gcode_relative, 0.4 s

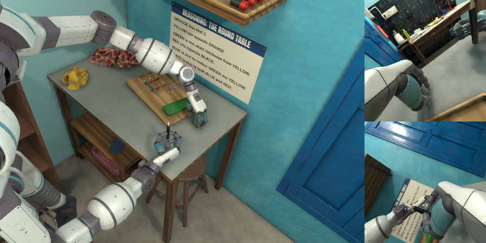R 570 193 105, 13 96 25, 99 -14 2, 0, tips 24 43 134, 27 69 136, 8 56 79. L 736 314 23, 3 -8 -100, -48 87 -9, 26, tips 22 -36 153, 33 -81 155, 9 -82 155. Base. Camera 368 -681 1110, 20 67 -72, 98 -20 8

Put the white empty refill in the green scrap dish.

T2 G91 G1 X0.2 Y0.5 Z29.7 A0.0 B0.0 C0.0 S61.8
T2 M100 (thumb) -0.2 15.1 -0.5
T2 M100 (index) 0.1 -12.5 0.1
T2 M100 (middle) 0.0 -11.9 -0.1
